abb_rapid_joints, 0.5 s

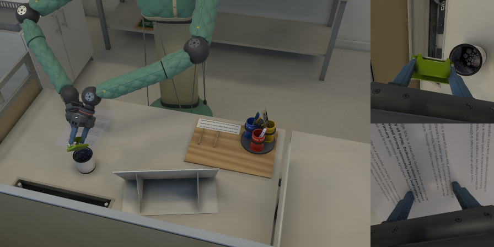R joints 49 62 -83 100 -116 65 144, 651 -432 13, 0 0 -100, 98 -19 0, 80. L joints 74 -1 -97 67 36 -50 -24, 929 -317 209, 65 -29 -71, -64 29 -71, 65. Torso joints 836. Base. Camera 2026 310 1519, -68 -9 -72, -10 99 -3
T_ROB_R: MoveAbsJ [49.0,62.2,-82.6,100.2,-115.8,65.2,143.6], vmax, fine, tool0;
T_ROB_R: g_MoveTo 80.3;
T_ROB_L: MoveAbsJ [73.8,-1.2,-97.2,66.8,35.7,-50.5,-24.4], vmax, fine, tool0;
T_ROB_L: g_MoveTo 64.9;
Set_torso [835.6];
Set_base [0.0,0.0,0.0];

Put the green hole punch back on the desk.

T_ROB_R: MoveAbsJ [48.8,62.0,-82.7,99.8,-116.0,65.0,143.6], vmax, fine, tool0;
T_ROB_R: g_MoveTo 80.1;
T_ROB_L: MoveAbsJ [69.6,11.1,-94.0,78.3,50.1,-42.4,-30.1], vmax, fine, tool0;
T_ROB_L: g_MoveTo 55.4;
Set_torso [837.2];
